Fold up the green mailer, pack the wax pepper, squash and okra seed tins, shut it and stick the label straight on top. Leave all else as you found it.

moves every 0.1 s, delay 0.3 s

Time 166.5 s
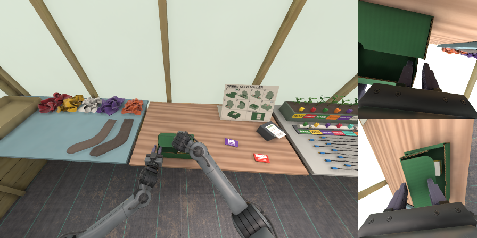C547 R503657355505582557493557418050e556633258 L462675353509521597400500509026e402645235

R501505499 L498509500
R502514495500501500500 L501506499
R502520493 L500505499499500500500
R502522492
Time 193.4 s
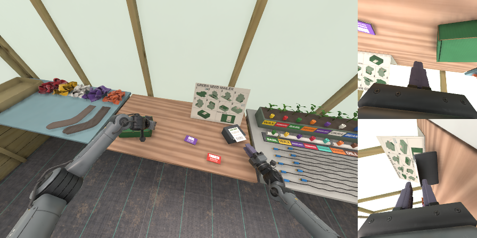C547 R606680362473510596503599490026e613625234 L456657386521577560406500534000e404606279

R497500515
R498500508
hold
hold
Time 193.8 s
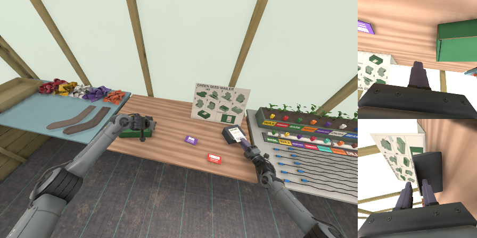C547 R604680371473510596503599490026e603626244 L456657386521577560406500534000e404606279

R501500499500500500474
hold
hold
hold
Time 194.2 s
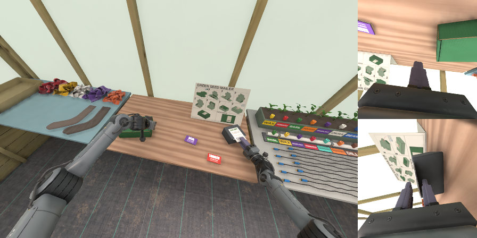C547 R604680371473510596503599490025e602626245 L456657386522577560406500534000e404606279

hold
hold
R500500500
R501491497
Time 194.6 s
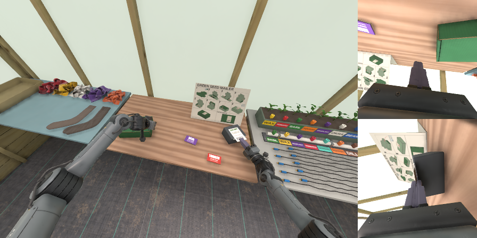C547 R604680371473509596503600491000e603626245 L456657386522577560406500534000e404606279

R503479492
R507473479
R508473470
R505483479
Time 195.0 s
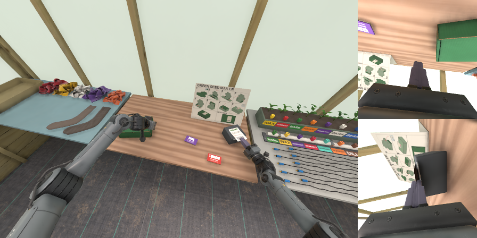C547 R605675370473510596502600490000e609624241 L456657386522577560406500534000e404606279

R500494494500500500500
hold
hold
hold
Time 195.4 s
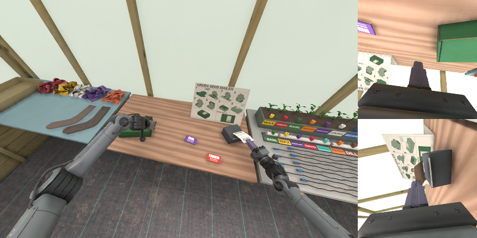C547 R607668362474511596503599490000e620618231 L456657386522577560406500534000e403606279

B500505498
B501513496
B501522493
B502531490
